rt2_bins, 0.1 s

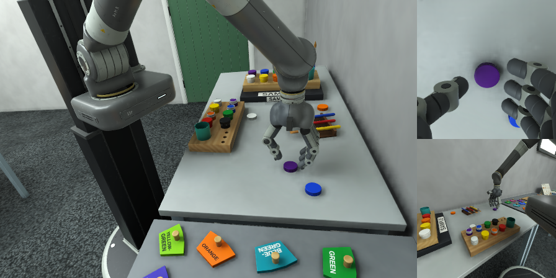R 551 211 52, 0 0 -100, 93 35 0, 47, tips 0 -36 176, 30 34 178, 0 34 178, -30 33 178. Base. Camera 827 -374 530, -61 59 -53, 75 65 -14

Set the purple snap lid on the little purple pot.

0 128 128 124 128 128 128 176 128 128 128 128 128 128 128 128 128 128 128 128 128 128 128
